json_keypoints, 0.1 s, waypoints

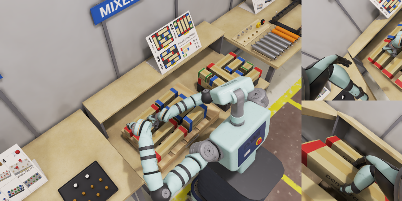R 550 199 160, -1 21 -98, 100 3 -1, 51, tips 13 8 105, 17 72 106, 3 72 105. L 397 400 495, 0 0 -100, -100 0 0, 81, tips 13 10 103, 18 -89 104, 3 -90 105. Base. Camera -234 722 1674, 50 -35 -80, -67 -74 -9
{"right": {"points": [550.9, 173.9, 277.8, 513.8, 197.7, 160.6, 585.2, 199.9, 160.2], "thumb": [12.9, 8.0, 104.8], "index": [17.5, 71.8, 105.7], "middle": [3.0, 72.2, 105.4]}, "left": {"points": [397.4, 399.9, 614.6, 346.9, 400.0, 494.7, 447.5, 400.1, 494.5], "thumb": [12.7, 10.3, 103.3], "index": [17.8, -89.1, 104.3], "middle": [3.4, -89.5, 105.2]}, "base": [0.0, 0.0, 0.000]}

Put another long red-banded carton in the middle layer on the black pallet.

{"right": {"points": [549.5, 168.4, 359.1, 520.6, 191.7, 241.4, 578.3, 193.8, 241.8], "thumb": [16.9, 50.4, 90.7], "index": [17.4, 43.7, 99.7], "middle": [4.1, 54.1, 101.4]}, "left": {"points": [396.5, 398.8, 615.3, 346.1, 398.9, 495.4, 446.7, 399.0, 495.3]}, "base": [0.3, -0.9, 0.000]}
